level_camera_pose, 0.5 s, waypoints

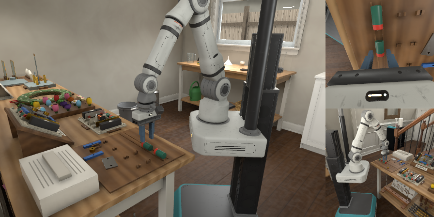R -62 407 803, 0 100 0, -74 0 -67, 34. Base. Camera 459, 0 33 94, 100 0 0
R484602451500600500426500433034 B500500500

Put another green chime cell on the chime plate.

R484609451500600500426500433034
